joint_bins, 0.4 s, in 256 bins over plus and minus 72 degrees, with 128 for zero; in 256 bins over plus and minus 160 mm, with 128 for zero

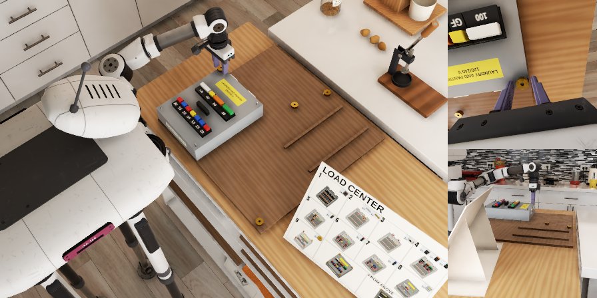R joints -77 104 76 98 74 102 154, 685 219 95, 0 0 -100, -4 100 0, 36. Torso joints 541. Base. Camera -8 -806 1476, 30 45 -84, 78 -62 -6

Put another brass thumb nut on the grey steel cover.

129 130 126 126 126 130 127 83 128 128 128 128
